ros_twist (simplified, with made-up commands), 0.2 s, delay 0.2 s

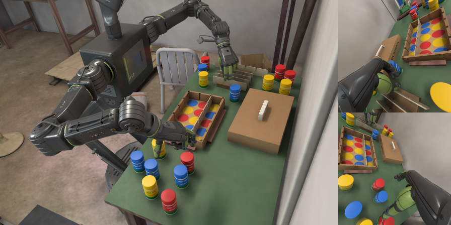R 451 -361 182, 0 0 -100, 65 76 0, 96, tips 15 -12 123, 24 105 124, 6 106 125, -10 40 67, -22 39 60. L 444 210 87, 7 -6 -100, -61 79 -9, 13, tips 15 -33 124, 23 -61 125, 7 -61 125, -10 -40 66, -21 -39 60. Base. Camera 750 -857 821, -39 65 -65, 89 44 -10

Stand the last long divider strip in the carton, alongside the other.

right_twist: {linear: {x: 0.000, y: 0.000, z: 0.000}, angular: {x: 0.00, y: 0.00, z: 0.00}}
right_gripper: {position: 0.096}
right_thumb: {thumb_x: 0.000, thumb_y: 0.000, thumb_z: 0.000}
right_index: {index_x: 0.000, index_y: 0.000, index_z: 0.000}
right_middle: {middle_x: 0.000, middle_y: 0.000, middle_z: 0.000}
right_ring: {ring_x: 0.000, ring_y: 0.000, ring_z: 0.000}
right_little: {little_x: 0.000, little_y: 0.000, little_z: 0.000}
left_twist: {linear: {x: 0.023, y: 0.177, z: 0.001}, angular: {x: 0.02, y: 0.01, z: -0.70}}
left_gripper: {position: 0.013}
left_thumb: {thumb_x: 0.000, thumb_y: 0.000, thumb_z: 0.000}
left_index: {index_x: 0.000, index_y: 0.000, index_z: 0.000}
left_middle: {middle_x: 0.000, middle_y: 0.000, middle_z: 0.000}
left_ring: {ring_x: 0.000, ring_y: 0.000, ring_z: 0.000}
left_little: {little_x: 0.000, little_y: 0.000, little_z: 0.000}
cmd_vel: {linear: {x: 0.000, y: 0.000}, angular: {z: 0.00}}
